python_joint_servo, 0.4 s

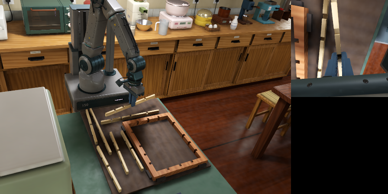R joints -28 6 -6 133 1 41 96, 373 127 869, 1 0 -100, -96 -27 -1, 8. Torso joints 405. Base. Camera 1312 -317 1627, -72 40 -56, 41 91 12
arm.servo_j([-0.480, 0.103, -0.096, 2.316, 0.010, 0.715, 1.672])
arm.gripper.move(0.008)
torso.move(0.405)
base.move(0.000, 0.000, 0.000)

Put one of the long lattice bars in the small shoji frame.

arm.servo_j([-0.419, 0.318, -0.027, 1.992, -0.004, 0.825, 1.198])
arm.gripper.move(0.000)
